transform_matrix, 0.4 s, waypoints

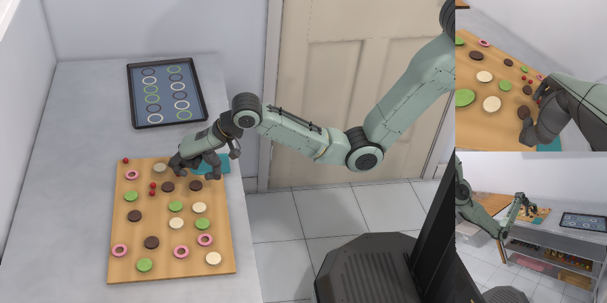R 703 15 844, 2 0 -100, 98 -20 2, 28, tips 21 24 129, 22 89 130, 8 53 90, -14 49 80. Base. Camera 660 980 1796, -3 -75 -67, -100 4 0
matrix: 0.204 0.979 0.020 0.703 0.979 -0.204 -0.003 0.015 0.001 0.020 -1.000 0.844; gripper: 0.028; thumb: 0.021 0.024 0.129; index: 0.022 0.089 0.130; middle: 0.008 0.053 0.090; ring: -0.014 0.049 0.080
base: 0.000 0.000 0.000

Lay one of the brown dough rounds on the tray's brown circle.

matrix: 0.196 0.980 0.021 0.696 0.981 -0.196 -0.004 0.021 0.001 0.021 -1.000 0.844; thumb: 0.021 0.023 0.130
base: 0.007 0.000 -0.017
